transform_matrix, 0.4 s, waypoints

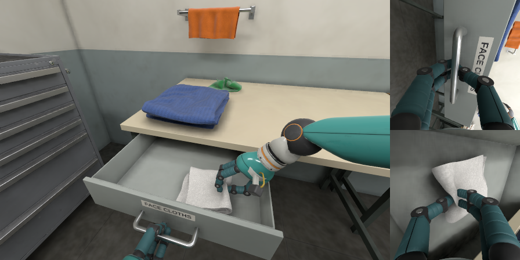R 497 32 699, 0 55 -83, 0 83 55, 3, tips 0 -10 143, 12 10 145, -12 12 146. L 349 152 687, 95 1 -31, 31 2 95, 0, tips 0 5 145, 12 -4 146, -12 -5 146. Base. Head 17 32. Camera 194 26 1066, 81 25 -52, 29 -96 0
right matrix: -1.000 -0.002 0.004 0.497 0.001 0.833 0.553 0.032 -0.004 0.553 -0.833 0.699; gripper: 0.003; thumb: 0.000 -0.010 0.143; index: 0.012 0.010 0.145; middle: -0.012 0.012 0.146
left matrix: -0.012 0.311 0.950 0.349 1.000 0.019 0.007 0.152 -0.015 0.950 -0.311 0.687; gripper: 0.000; thumb: 0.000 0.005 0.145; index: 0.012 -0.004 0.146; middle: -0.012 -0.005 0.146
base: 0.000 0.000 0.000
head: 0.298 0.551

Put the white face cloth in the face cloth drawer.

right matrix: -1.000 -0.001 0.004 0.498 0.001 0.896 0.443 0.019 -0.005 0.443 -0.896 0.690; gripper: 0.000; thumb: 0.000 0.013 0.130; index: 0.012 -0.008 0.136; middle: -0.012 -0.008 0.137
left matrix: -0.013 0.314 0.949 0.349 1.000 0.019 0.007 0.152 -0.016 0.949 -0.314 0.687; thumb: 0.000 0.004 0.144; index: 0.012 -0.003 0.145; middle: -0.012 -0.003 0.145
